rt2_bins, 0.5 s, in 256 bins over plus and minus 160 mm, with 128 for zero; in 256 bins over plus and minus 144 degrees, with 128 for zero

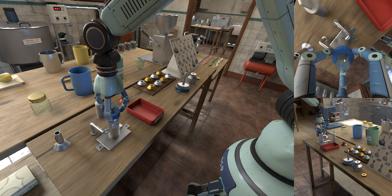R 509 31 134, 0 0 -100, -99 12 1, 53, tips 0 -35 146, 29 18 146, -30 17 147. Base. Camera 287 354 457, 23 -79 -56, -95 -32 6

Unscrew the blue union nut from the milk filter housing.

0 128 128 127 128 128 96 142 128 122 129 135 132 129 121 132 129 128 128 128
